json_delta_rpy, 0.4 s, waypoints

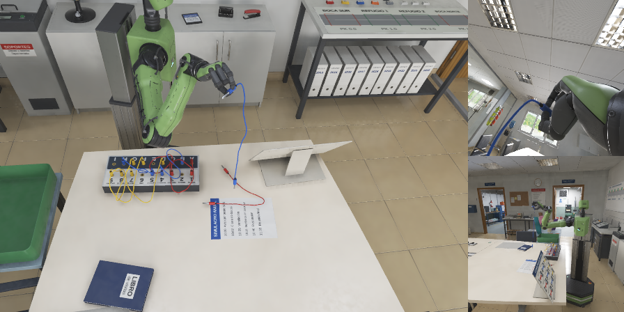R 455 -515 717, 66 -69 -30, 14 -29 95, 3, tips 18 34 107, 19 58 108, 6 45 63, -10 44 56. Base. Camera 507 -1282 1358, -2 63 -77, 99 13 8

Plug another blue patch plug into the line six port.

{"arm": {"position": {"x": -0.6, "y": 0.1, "z": 0.3}, "grip": 0.00, "thumb": {"thumb_x": 1.4, "thumb_y": 4.4, "thumb_z": -1.7}, "index": {"index_x": 0.8, "index_y": -3.8, "index_z": -1.9}, "middle": {"middle_x": 0.0, "middle_y": -0.7, "middle_z": 0.9}, "ring": {"ring_x": 0.0, "ring_y": -0.5, "ring_z": 0.4}}, "base": {"forward": -49.2, "left": -0.3, "turn_left": 0.8}}
